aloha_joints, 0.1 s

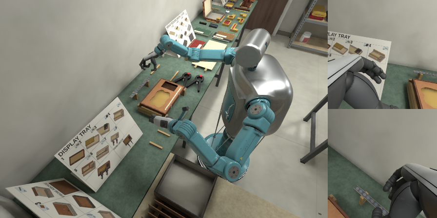R joints 80 26 -36 81 46 -88 51, 677 -177 232, 6 40 -92, 98 -21 -3, 23, tips 16 19 108, 17 71 107, 6 44 74. L joints 55 49 -14 107 79 -74 50, 562 227 253, 2 -74 -67, -100 -2 -1, 60, tips 15 -9 124, 24 -84 125, 7 -84 125. Torso joints 231. Base. Camera 529 808 1011, 3 -64 -76, -100 -5 1
[0.954, 0.850, -0.243, 1.866, 1.372, -1.291, 0.871, 0.62, 0.015, -0.009, 0.124, 0.024, -0.084, 0.125, 0.007, -0.084, 0.125, 1.397, 0.450, -0.620, 1.420, 0.801, -1.530, 0.897, 0.24, 0.016, 0.019, 0.108, 0.017, 0.071, 0.107, 0.006, 0.044, 0.074, 0.231, 0.000, 0.000, 0.000]

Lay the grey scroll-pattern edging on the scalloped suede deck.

[0.954, 0.850, -0.242, 1.865, 1.372, -1.291, 0.870, 0.62, 0.015, -0.009, 0.124, 0.024, -0.084, 0.125, 0.007, -0.085, 0.125, 1.418, 0.397, -0.712, 1.258, 0.660, -1.484, 0.900, 0.21, 0.017, 0.022, 0.106, 0.017, 0.068, 0.106, 0.006, 0.043, 0.073, 0.231, 0.000, 0.000, 0.000]
